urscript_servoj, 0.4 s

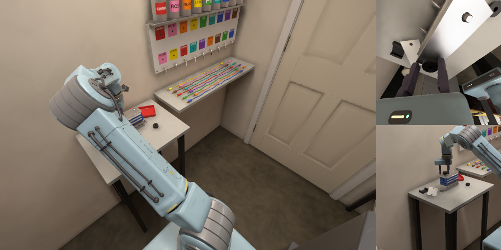R joints -20 47 -48 81 14 80 168, 642 -68 123, 0 0 -100, -68 -73 0, 38. Torso joints 464. Base. Camera -1 127 635, 52 -50 -69, -70 -72 0
servoj([-0.3428, 0.8278, -0.8305, 1.4109, 0.2362, 1.3940, 2.9270])
rq_move(119)
set_torso([0.464])
set_base([0.000, 0.000, 0.0000])

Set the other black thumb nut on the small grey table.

servoj([-0.3434, 0.8280, -0.8286, 1.4090, 0.2336, 1.3930, 2.9223])
rq_move(254)
set_base([0.000, 0.000, 0.0001])
